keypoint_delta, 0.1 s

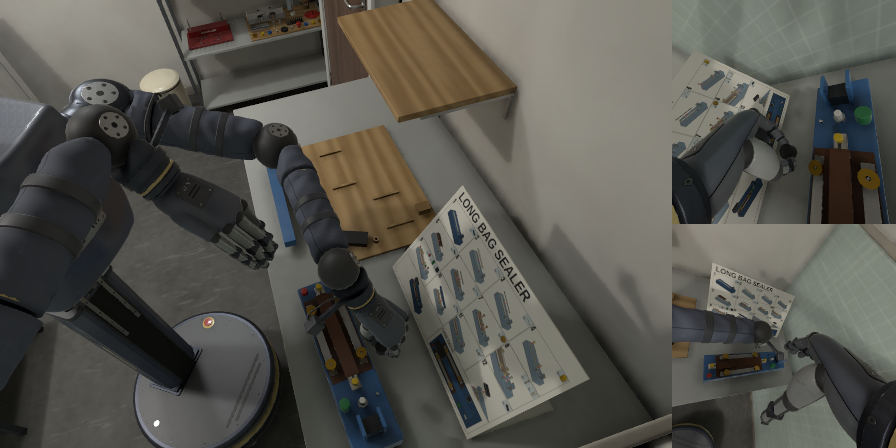R -192 493 347, 0 100 0, 95 0 -30, 96, tips 15 -12 123, 21 106 124, 4 106 125, -13 107 122, -28 104 102. L 28 811 289, -2 100 1, -81 -3 58, 10, tips 15 -28 124, 16 -63 125, 7 -45 63, -10 -42 56, -22 -42 51. Camera 931, -6 80 60, 100 8 0

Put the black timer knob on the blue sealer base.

R500500500 L494503453510500493492499504t501489497i502510497m500500500r500500500l501500500
